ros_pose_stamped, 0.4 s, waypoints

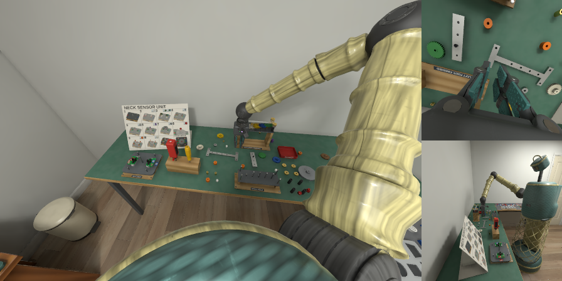R 616 -445 109, 0 0 -100, 52 85 0, 18. Base. Head -24 44. Camera 125 -35 725, 66 -30 -69, -41 -91 0
pose: {position: {x: 0.6160, y: -0.4445, z: 0.1095}, orientation: {x: 0.271, y: 0.963, z: -0.002, w: 0.001}}
gripper: {position: 0.0179}
base: {forward: 0.0000, left: 0.0000, turn_left: 0.000}
head: {pan: -0.426, tilt: 0.766}

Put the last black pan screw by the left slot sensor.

pose: {position: {x: 0.5657, y: -0.5247, z: 0.0929}, orientation: {x: 0.271, y: 0.963, z: -0.005, w: -0.004}}
